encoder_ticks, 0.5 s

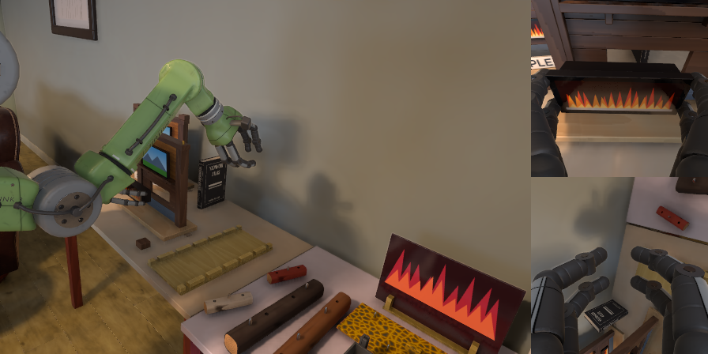R joints -6 -20 79 75 136 107 -42, 611 -190 381, 73 -10 -68, -68 -22 -70, 24, tips 18 -20 146, 18 20 147, -18 20 147, -18 -20 147. L joints 31 -17 19 76 98 -35 4, 567 336 97, 98 -1 -20, -1 -100 0, 126, tips 19 77 144, 18 -76 145, -18 -76 145, -18 76 145. Torso joints 641. Base. Camera 27 -756 627, 71 61 -35, 68 -73 11
1982,1819,2950,2905,3593,3264,1566,24,18,-20,146,18,20,147,-18,20,147,-18,-20,147,2397,1849,2260,2913,3164,1646,2088,126,19,77,144,18,-76,145,-18,-76,145,-18,76,145,641,0,0,2048

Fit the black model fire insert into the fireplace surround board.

1980,1819,2950,2905,3592,3264,1566,24,18,-20,146,18,20,147,-18,20,147,-18,-20,147,2398,1849,2260,2914,3165,1644,2088,122,19,58,150,18,-43,152,-18,-40,152,-18,38,152,641,4,-30,2048
